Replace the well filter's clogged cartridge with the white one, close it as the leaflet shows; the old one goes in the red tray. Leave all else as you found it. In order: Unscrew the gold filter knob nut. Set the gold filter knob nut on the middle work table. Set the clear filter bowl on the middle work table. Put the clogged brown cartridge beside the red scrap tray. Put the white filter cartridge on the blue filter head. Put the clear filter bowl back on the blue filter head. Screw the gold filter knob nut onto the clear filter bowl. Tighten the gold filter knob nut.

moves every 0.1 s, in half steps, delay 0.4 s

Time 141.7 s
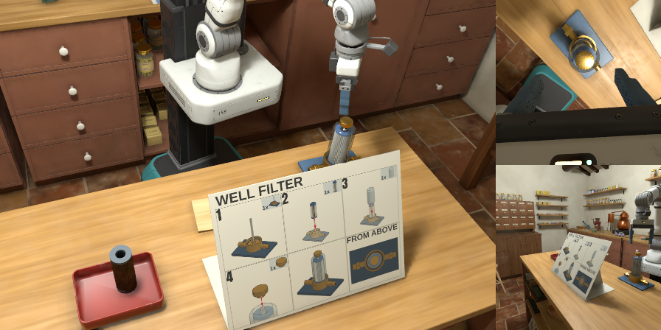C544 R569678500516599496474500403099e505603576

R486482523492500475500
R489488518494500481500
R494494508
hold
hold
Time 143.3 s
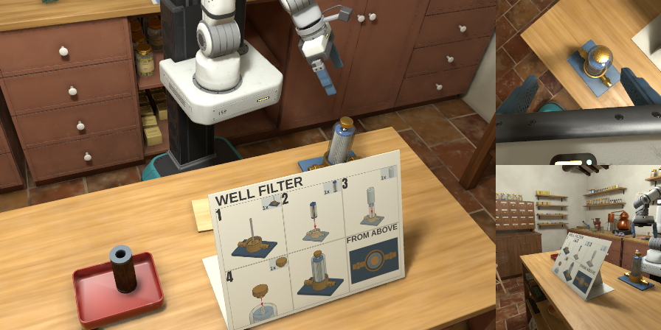C544 R563671510552584486474500403110e489598597

done
